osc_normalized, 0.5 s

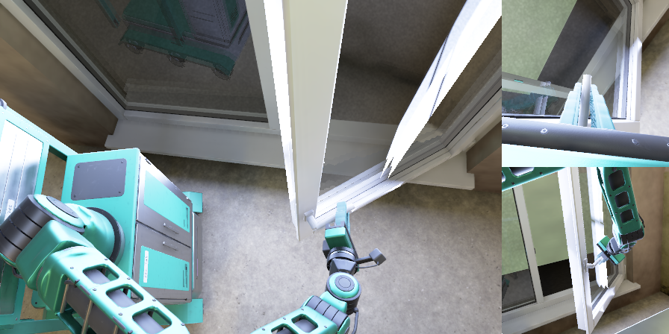R 888 16 623, 19 80 -57, 27 -60 -75, 16. Camera 753 -211 1592, -11 36 -93, 99 -5 -14

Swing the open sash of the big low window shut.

[-0.254, 0.652, -0.005, 0.007, -0.002, -0.310, 0.99]
